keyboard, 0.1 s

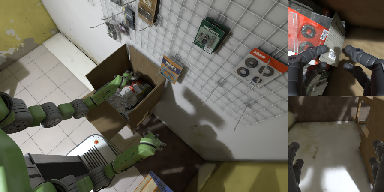R 98 1015 119, 23 94 25, -73 0 68, 126, tips 18 -74 147, 18 74 147, -18 74 147, -18 -74 147. L -79 1121 616, 21 79 58, 21 -62 76, 30, tips 19 23 146, 18 -23 146, -18 -26 147, -18 23 146. Camera 1913, 3 93 37, 100 -3 0

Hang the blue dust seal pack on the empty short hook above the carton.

L> d1 r1 w3 k1 q3 l2
